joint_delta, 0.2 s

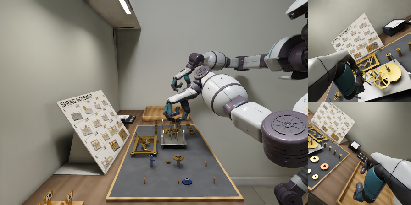R joints 84 88 -52 118 -106 61 -152, 639 -471 214, 0 -1 -100, 100 9 0, 19, tips 24 31 133, 25 86 135, 9 54 93. L joints 85 24 -63 114 17 -107 70, 723 -4 119, 12 11 -99, -98 -17 -14, 0, tips 24 -42 133, 28 -67 135, 9 -56 78. Torso joints 427. Base. Camera 794 851 357, 3 -99 -16, -100 -2 -3

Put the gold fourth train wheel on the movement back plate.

R500500500500500500500501t500500500i500500500m500500500 L492502516496519509500501t501490496i502511494m500500500 B500500500
